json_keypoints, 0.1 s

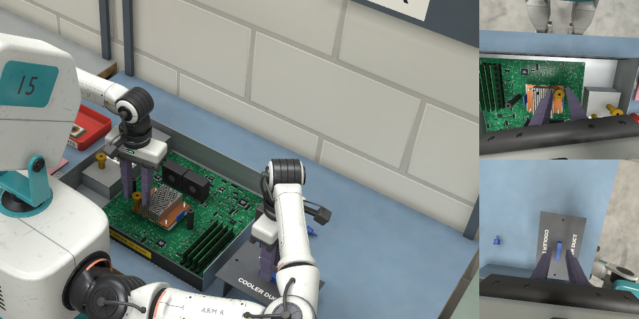R 378 -356 81, 0 0 -100, -100 -3 0, 35. L 385 14 53, 0 0 -100, -22 98 0, 34. Base. Camera -529 -819 1265, 64 40 -66, 58 -81 7
{"right": {"points": [377.7, -356.0, 200.8, 404.9, -355.7, 80.8, 350.4, -357.2, 80.8]}, "left": {"points": [384.5, 13.6, 173.4, 378.9, 40.6, 53.5, 390.6, -12.3, 53.3]}, "base": [0.0, 0.0, 0.000]}

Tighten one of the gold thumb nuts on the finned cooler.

{"right": {"points": [377.8, -356.2, 200.7, 405.1, -355.8, 80.7, 350.6, -357.3, 80.7]}, "left": {"points": [384.8, 14.8, 173.5, 368.1, 35.5, 53.4, 401.5, -7.1, 53.6]}, "base": [0.1, -0.1, 0.000]}
